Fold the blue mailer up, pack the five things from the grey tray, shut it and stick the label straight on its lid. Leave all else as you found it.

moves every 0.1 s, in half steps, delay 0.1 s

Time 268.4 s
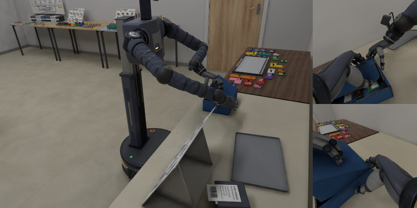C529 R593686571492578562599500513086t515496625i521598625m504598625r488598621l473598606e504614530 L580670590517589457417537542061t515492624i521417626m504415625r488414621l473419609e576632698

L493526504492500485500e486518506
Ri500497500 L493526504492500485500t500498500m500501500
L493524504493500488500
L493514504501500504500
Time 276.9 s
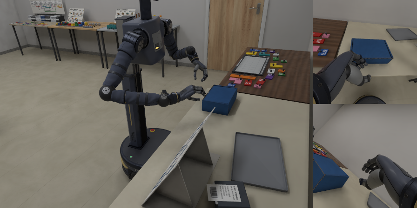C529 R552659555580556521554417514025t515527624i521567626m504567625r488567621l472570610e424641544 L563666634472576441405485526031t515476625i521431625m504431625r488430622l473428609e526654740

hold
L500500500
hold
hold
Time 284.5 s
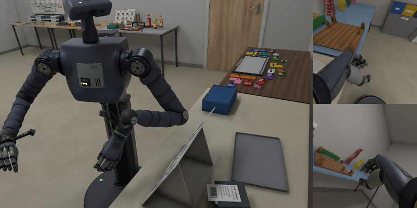C529 R356659420544556430530417453025t515527624i521567626m504567625r488567621l472570610e307641540 L435666434436576509496485599031t515476625i521431625m504431625r488430622l473428609e519658506

B500500569
R502498501 L502500501 B500500573
B500500576
B500500579
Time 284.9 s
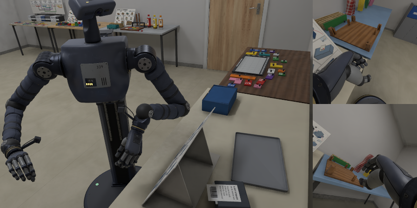C529 R378659409557556440538417459025t515527624i521567626m504567625r488567621l472570610e307641520 L453666438435576497477485596031t515476625i521431625m504431625r488430622l473428609e522658521

B500500581
R500500500500498500500 B500500582
B500500581
B500500580
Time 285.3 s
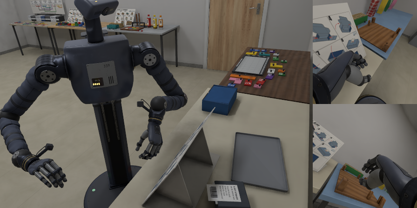C529 R413659401572556458548417472025t515527624i521567626m504567625r488567621l472570610e316641485 L478666449438576479452485586031t515476625i521431625m504431625r488430622l473428609e520658552

B500500578
B500500576
B500501572
B500501566
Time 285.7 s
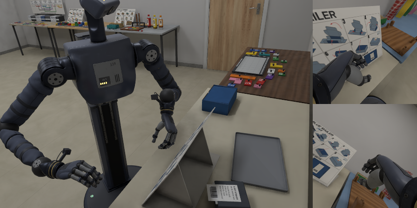C529 R444659402579556476554417484025t515527624i521567626m504567625r488567621l472570610e329641461 L495666464445576465433485573031t515476625i521431625m504431625r488430622l473428609e513658573

B500501560
B500501555
B500501548
R498500499 B499501540
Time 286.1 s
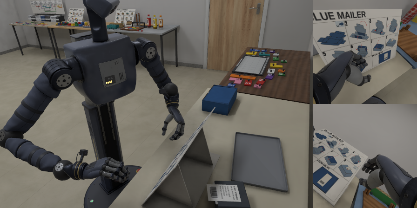C529 R465659407582556490556417493025t515527624i521567626m504567625r488567621l472570610e342641446 L505666477452576456422485560031t515476625i521431625m504431625r488430622l473428609e504658587

R498500499500502500500 B499501532
L498500499 B500501525
L499500498 B500501516
R498500499 B500501507
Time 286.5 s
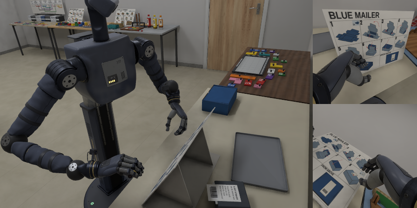C529 R475659411583556495556417497025t515527624i521567626m504567625r488567621l472570610e349641440 L509666483455576453417485554031t515476625i521431625m504431625r488430622l473428609e500658593

hold
hold
hold
hold
L523494536499496510500 B500500500
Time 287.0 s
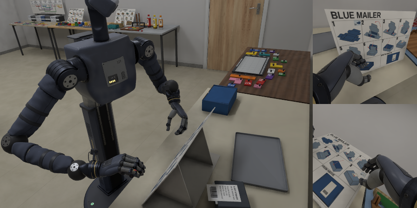C529 R475659411583556496556417497025t515527624i521567626m504567625r488567621l472570610e349641440 L509666483455576453417485554031t515476625i521431625m504431625r488430622l473428609e499658594

L545488574496492520500
L553486589495492524500
L553486587495492524500
L562486571494490525500
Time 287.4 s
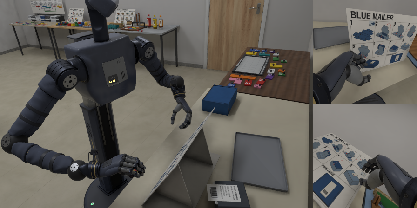C529 R475659411583556496556417497025t515527624i521567626m504567625r488567621l472570610e349641440 L518663498448568448417474550031t515476625i521431625m504431625r488430622l473428609e501644613

L574484552494490525500
L586484520494490525500
L594488493494490527500
L594492472496492528500
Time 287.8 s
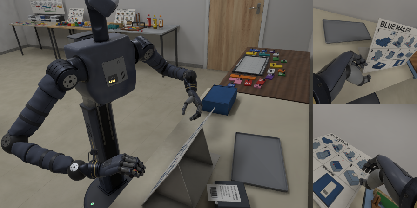C529 R474659411583556496556417497025t515527624i521567626m504567625r488567621l472570610e349641440 L535659506440554441420461545031t515476625i521431625m504431625r488430622l473428609e509638616

L579498459497492524500e557518442
L537514438498494514500
L491528424498496506500
L470528439
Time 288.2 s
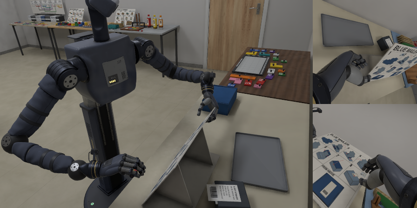C529 R475659411583556496556417497025t515527624i521567626m504567625r488567621l472570610e349641440 L548660497435544437425450543031t515476625i521431625m504431625r488430622l473428609e517641606

L466522459
L467520469
L469520472
L477514479
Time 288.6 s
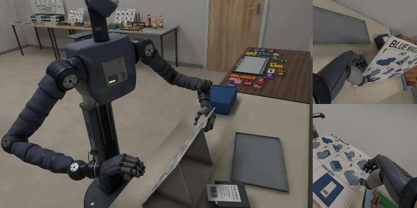C529 R475659411583556496556417497025t515527624i521567626m504567625r488567621l472570610e349641440 L540666486436543437425450542031t515476625i521431625m504431625r488430622l473428609e516648597

L486510485
L492504493
hold
hold
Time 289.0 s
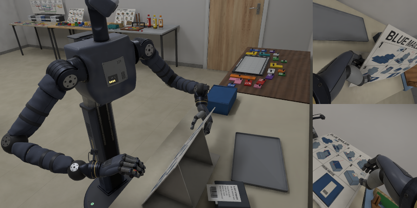C529 R475659411583556496556417497025t515527624i521567626m504567625r488567621l472570610e349641440 L537667483436543437424450542031t515476625i521431625m504431625r488430622l473428609e515650596

Lt500495500i500504500m500504500r500505500l500504500
Li500505500m500505500r500506500l500505500
Lt500495500i500505500m500505500r500506500l500505500
Lt500495500i500505500m500505500r500506500l500505500
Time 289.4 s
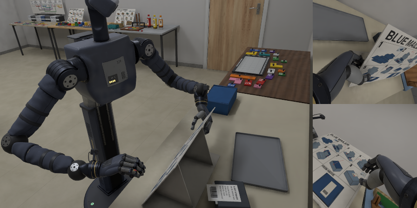C529 R475659411583556496556417497025t515527624i521567626m504567625r488567621l472570610e349641440 L537667483436543437424450542021t515471625i521435625m504435625r488435622l473432609e515650596

Lt500496500i500505500m500505500r500506500l500505500
Lt500495500i500505500m500505500r500506500l500505500
Lt500495500i500506500m500505500r500506500l500506500
Lt500495500i500506500m500505500r500506500l500506500
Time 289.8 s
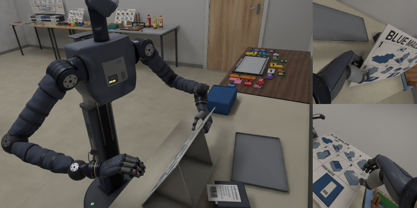C529 R475659411583556496556417497025t515527624i521567626m504567625r488567621l472570610e349641440 L537667483436543437424450542011t515467625i521440626m504440625r488442622l473438609e515649596

Lt500495500i500506500m500505500r500506499l500506500
Lt500495500i500506500m500505500l500506500
L500500500t500495500m500505500r500501499
Lt500495498i500503498m500501499r500501499l500505500
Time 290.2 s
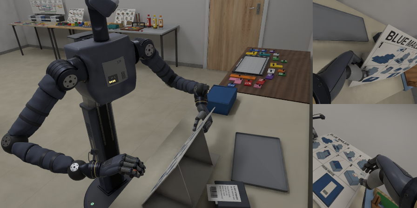C529 R475659411583556496556417497025t515527624i521567626m504567625r488567621l472570610e349641440 L538668483436543437424450542001t515462625i521447626m504446626r488447622l473446610e515649596

Lt501488495i499506497m500502498r500502499
Lt502481491i499510495m500503497
Lt502480492m500504498l501502499
L501500502t502480492i499510496m500504498l501503499
L504500507r501502499
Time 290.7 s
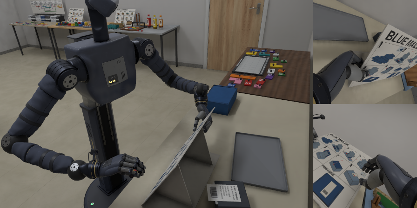C529 R475659411583556496556417497025t515527624i521567626m504567625r488567621l472570610e349641440 L537668483436543437424450542000t515461624i521448625m504447625r487447621l472449610e515649596

L508498515l501502499
L513498525i500510496m501504498l501502499
L519498535
L524498547
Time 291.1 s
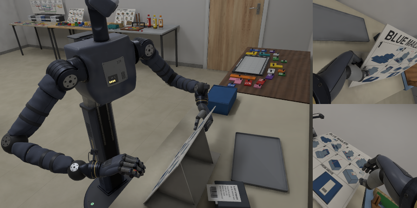C529 R475659411583556496556417497025t515527624i521567626m504567625r488567621l472570610e349641440 L540667487436543437424450542000t515460624i520448625m504447625r488447621l472449609e515647600

L528498554
L532498560
L534500562
L533500564
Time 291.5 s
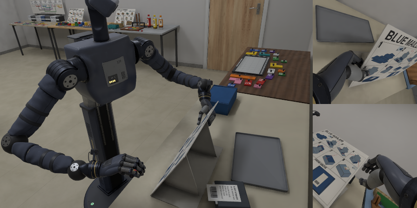C529 R475659411583556496556417497025t515527624i521567626m504567625r488567621l472570610e349641440 L546667499436543437424450542000t515460624i521448625m504447625r488447621l472449609e513641609

L533500564
L533498564
L533500564
L532500562
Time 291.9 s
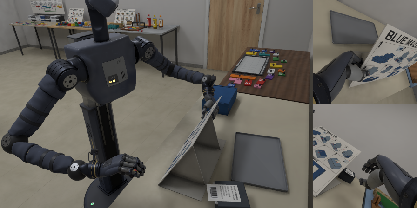C529 R475659411583556496556417497025t515527624i521567626m504567625r488567621l472570610e349641440 L553667513436543436424450542000t515460624i521448625m504447625r488447621l472449609e511637615

L529500555l502502499
L524500545
L518500537
L511500526
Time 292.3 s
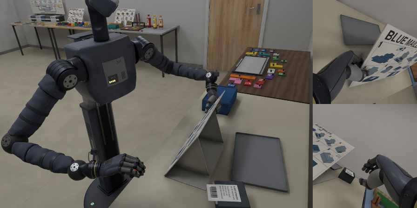C529 R475659411583556496556417497025t515527624i521567626m504567625r488567621l472570610e349641440 L559667525436543436424450542000t515460624i521448625m504447625r488447621l473449609e509635618

L508498515
hold
hold
L500500500
